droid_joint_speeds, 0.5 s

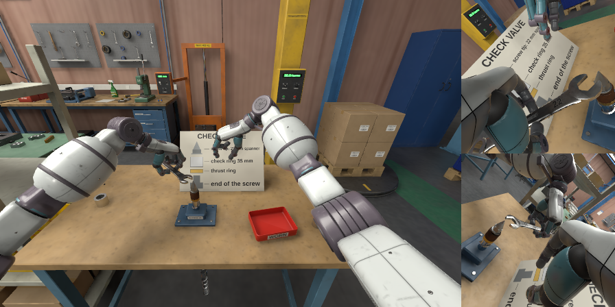R joints 95 1 -34 52 78 -88 -70, 885 138 227, 14 23 -96, -24 95 19, 21, tips 21 29 153, 23 87 154, 8 54 93. L joints 74 49 -31 90 71 -75 -13, 816 350 167, 4 -2 -100, -81 58 -4, 6, tips 25 -40 132, 26 -77 135, 9 -55 79. Torso joints 466. Base. Camera 214 13 594, 88 13 -47, 14 -99 0

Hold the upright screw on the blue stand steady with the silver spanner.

[0.00, 0.00, 0.00, 0.00, 0.00, 0.00, 0.00, 0.82, 0.000, 0.000, 0.000, 0.000, 0.000, 0.000, 0.000, 0.000, 0.000, -0.02, -0.01, -0.06, 0.08, -0.03, 0.03, 0.10, 1.00, 0.000, 0.000, 0.000, 0.000, 0.000, 0.000, 0.000, 0.000, 0.000, 0.000, 0.000, 0.000, 0.000]
